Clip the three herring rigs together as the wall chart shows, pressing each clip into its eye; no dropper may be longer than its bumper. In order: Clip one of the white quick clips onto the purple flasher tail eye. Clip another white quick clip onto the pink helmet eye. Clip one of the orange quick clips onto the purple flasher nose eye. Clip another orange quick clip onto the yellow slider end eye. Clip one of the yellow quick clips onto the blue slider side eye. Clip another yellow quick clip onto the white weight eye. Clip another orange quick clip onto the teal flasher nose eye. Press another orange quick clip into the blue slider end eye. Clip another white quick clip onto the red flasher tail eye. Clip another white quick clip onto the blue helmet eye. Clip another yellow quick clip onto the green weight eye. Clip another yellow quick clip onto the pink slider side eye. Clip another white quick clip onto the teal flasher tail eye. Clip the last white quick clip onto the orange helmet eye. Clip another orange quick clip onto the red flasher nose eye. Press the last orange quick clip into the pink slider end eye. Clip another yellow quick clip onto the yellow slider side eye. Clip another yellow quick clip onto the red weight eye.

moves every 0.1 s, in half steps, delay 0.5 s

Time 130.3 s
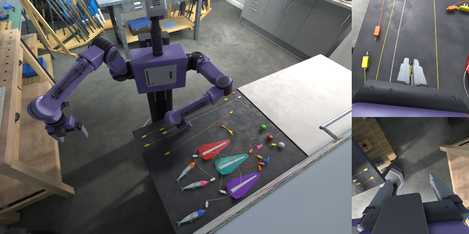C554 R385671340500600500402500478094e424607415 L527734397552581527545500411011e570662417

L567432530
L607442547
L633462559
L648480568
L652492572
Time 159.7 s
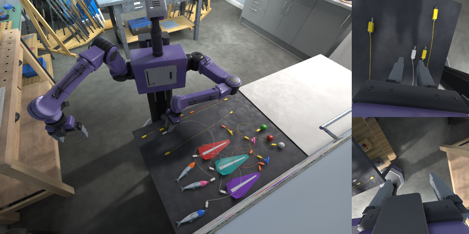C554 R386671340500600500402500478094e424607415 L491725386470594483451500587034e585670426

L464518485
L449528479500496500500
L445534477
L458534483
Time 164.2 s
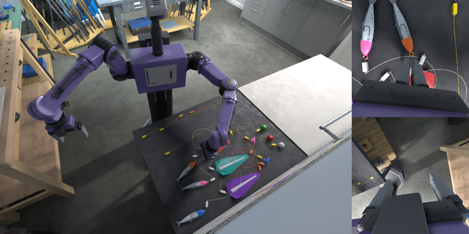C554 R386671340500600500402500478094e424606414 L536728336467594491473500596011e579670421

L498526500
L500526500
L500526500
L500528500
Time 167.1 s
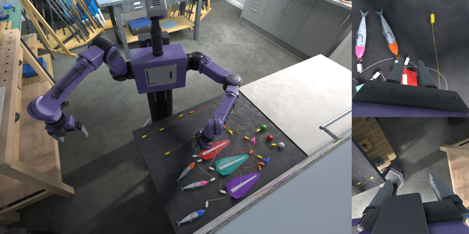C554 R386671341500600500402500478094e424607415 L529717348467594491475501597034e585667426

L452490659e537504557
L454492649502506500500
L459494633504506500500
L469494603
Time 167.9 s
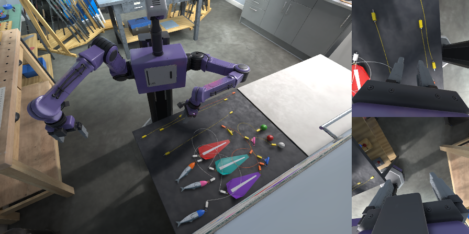C554 R386671341500600500402500478094e424606415 L514710395467594492481501598034e601664446

hold
hold
B500500501
B500500509
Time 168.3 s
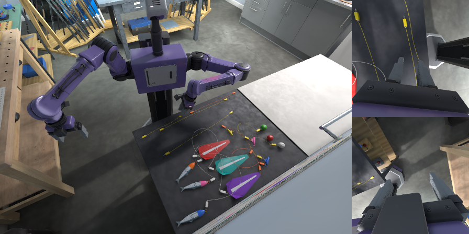C554 R386671341500600500402500478094e424606415 L511710407466594494483500599034e603664450

B500500525
R502500500 B500500543
R506498498 L504500502 B500500558
B500500567
L504500502 B500500570
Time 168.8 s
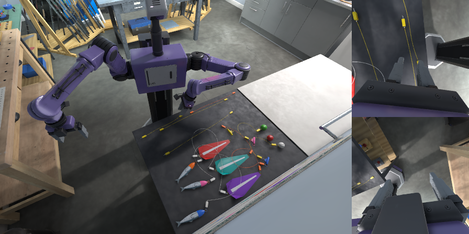C554 R386671340500600500402500478094e424606415 L511710407466594494483500599034e603664450

R502500500 B500500568
B500500560
B500500548
R498500500 L498500500 B500500532
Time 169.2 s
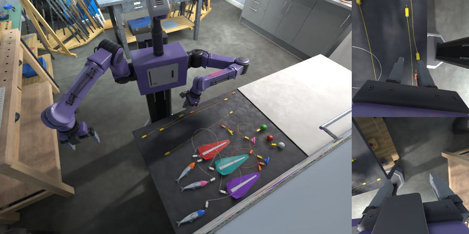C554 R405671330500600500406500466094e432606410 L521710413467594490470500595034e606664464

R496500500
R492500500 L496500498
hold
hold
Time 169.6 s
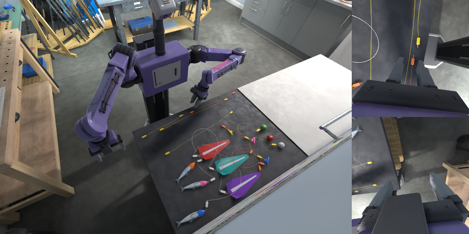C554 R436671320500600500414500449094e447607403 L533710423470594484453500588034e608664490

R500500502
hold
hold
hold
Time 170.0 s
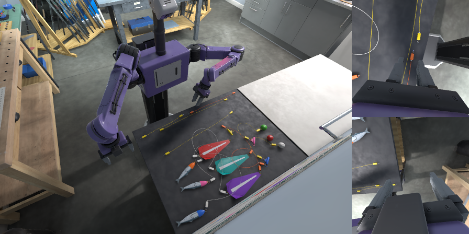C554 R442671319500600500416500445094e452607402 L536710426470594483450500586034e607664498

L500518504
L500538510
L500570518
L499590522500502500500
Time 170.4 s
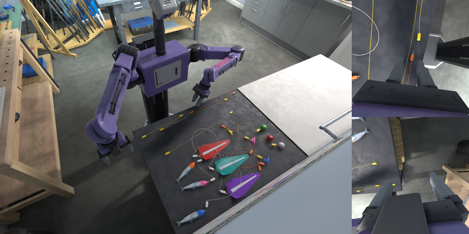C554 R442671319500600500416500446094e451606402 L536710425470594483450500586034e607664498

L499588520
L500570514
L500542508
hold
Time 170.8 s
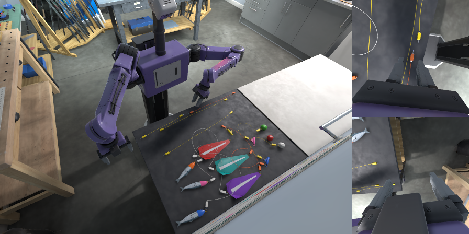C554 R441671319500600500416500446094e451606402 L535712426470594483450500586034e607665498

hold
hold
hold
L484508492498500500489
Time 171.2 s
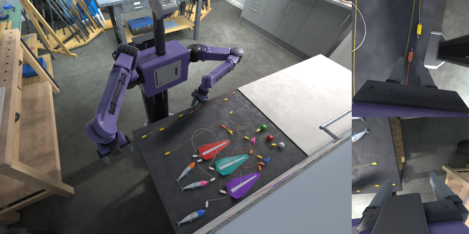C554 R441671319500600500416500446094e451606402 L535726429470594484451500587034e607669500

L470518481
L457530475
L457534475
L466534481
L480530489
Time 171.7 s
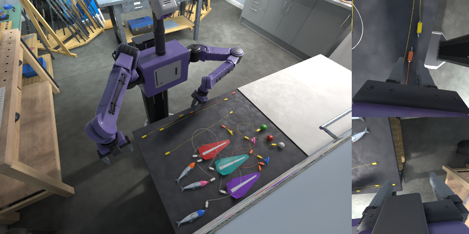C554 R441671319500600500416500446094e451606402 L535727429470594483450500587034e607670501

hold
L498510500498500500477
hold
L500502500500500500500
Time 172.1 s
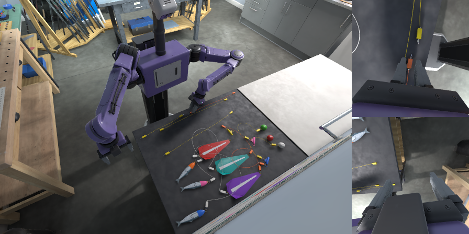C554 R441671319500600500416500446094e452606402 L530731426470594483451500587023e606672494

hold
L500498500
L500484500
L500462500e502494504
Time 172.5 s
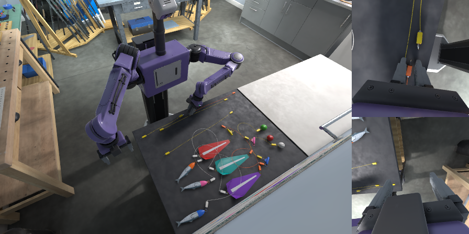C554 R441671319500600500416500446094e452606402 L528735425470594483450500587014e606674490

L508424494
L518390486500502500500
L539372469
L559372451
L584390432
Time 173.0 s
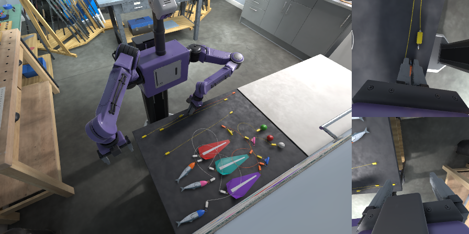C554 R441671319500600500416500446094e451606402 L528734425470594483450500587011e606673490

L604412419500502500500
L616436407
L625458401500502500500
L629476397500502500500
